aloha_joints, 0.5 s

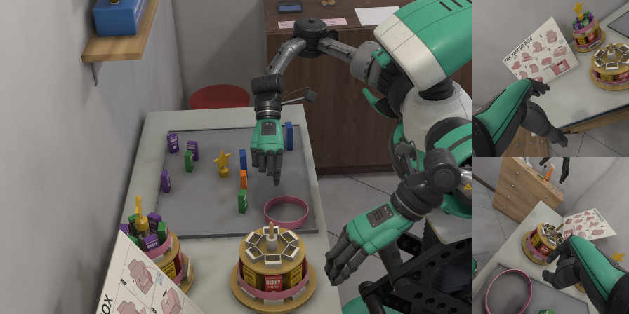R joints 111 57 -93 121 113 -47 -20, 425 -30 159, 2 18 -98, 20 96 18, 7, tips 14 31 124, 16 62 126, 6 44 74, -10 40 66, -21 39 60. L joints 101 112 -54 132 101 -82 23, 351 382 260, 0 0 -100, -100 0 0, 96, tips 15 12 123, 21 -106 124, 4 -106 125, -13 -107 122, -28 -104 102. Torso joints 190. Base. Camera 632 1090 1009, -8 -82 -57, -99 14 -6
[1.767, 1.959, -0.942, 2.309, 1.757, -1.439, 0.410, 1.00, 0.015, 0.012, 0.123, 0.021, -0.106, 0.124, 0.004, -0.106, 0.125, -0.013, -0.107, 0.122, -0.028, -0.104, 0.102, 1.945, 0.998, -1.619, 2.115, 1.978, -0.817, -0.345, 0.07, 0.014, 0.031, 0.124, 0.016, 0.062, 0.126, 0.006, 0.044, 0.074, -0.010, 0.040, 0.066, -0.021, 0.039, 0.060, 0.190, 0.000, 0.000, 0.000]

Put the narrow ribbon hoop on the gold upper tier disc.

[1.767, 1.957, -0.939, 2.307, 1.757, -1.442, 0.409, 1.00, 0.015, 0.012, 0.123, 0.021, -0.106, 0.124, 0.004, -0.106, 0.125, -0.013, -0.107, 0.122, -0.028, -0.104, 0.102, 1.785, 1.280, -1.698, 2.197, 2.053, -0.812, -0.750, 0.07, 0.014, 0.031, 0.124, 0.016, 0.063, 0.126, 0.006, 0.044, 0.074, -0.010, 0.040, 0.066, -0.021, 0.039, 0.060, 0.189, 0.000, 0.000, 0.000]
